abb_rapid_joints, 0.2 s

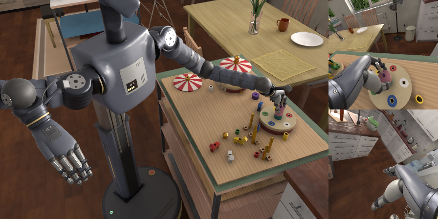R joints 67 124 -36 132 112 -71 20, 304 -408 1329, 0 0 -100, 100 0 0, 96, tips 15 -12 123, 21 106 124, 4 106 125, -13 107 122, -28 104 102. L joints 18 40 -7 87 1 -86 101, 551 542 978, 35 3 -94, 6 -100 -1, 35, tips 15 -19 124, 24 -69 125, 6 -70 125, -10 -43 56, -22 -42 51. Torso joints 846. Base. Camera 796 -569 1903, -51 54 -67, 76 65 -5
T_ROB_R: MoveAbsJ [67.4,123.7,-35.6,132.2,111.8,-71.0,19.8], vmax, fine, tool0;
T_ROB_R: g_MoveTo 96.0;
T_ROB_R: Set_thumb [14.9,-12.0,123.1];
T_ROB_R: Set_index [21.1,105.6,124.2];
T_ROB_R: Set_middle [3.9,106.3,125.3];
T_ROB_R: Set_ring [-12.6,106.7,121.6];
T_ROB_R: Set_little [-28.2,104.4,102.2];
T_ROB_L: MoveAbsJ [17.7,39.9,-6.6,86.9,1.2,-86.1,100.7], vmax, fine, tool0;
T_ROB_L: g_MoveTo 35.0;
T_ROB_L: Set_thumb [15.2,-19.4,124.2];
T_ROB_L: Set_index [24.3,-68.7,124.9];
T_ROB_L: Set_middle [5.8,-70.2,125.3];
T_ROB_L: Set_ring [-10.1,-42.6,55.7];
T_ROB_L: Set_little [-22.0,-42.1,50.6];
Set_torso [846.0];
Set_base [0.0,0.0,0.0];

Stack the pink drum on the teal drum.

T_ROB_R: MoveAbsJ [67.5,123.8,-35.6,132.2,111.8,-71.0,19.7], vmax, fine, tool0;
T_ROB_L: MoveAbsJ [18.9,40.8,-5.7,89.6,2.2,-89.6,99.1], vmax, fine, tool0;
T_ROB_L: g_MoveTo 42.9;
T_ROB_L: Set_thumb [15.2,-16.5,124.2];
T_ROB_L: Set_index [24.3,-74.2,124.9];
T_ROB_L: Set_middle [5.8,-75.2,125.3];
T_ROB_L: Set_ring [-10.1,-42.7,57.1];
T_ROB_L: Set_little [-21.8,-41.2,52.0];
Set_base [-0.2,0.0,0.0];
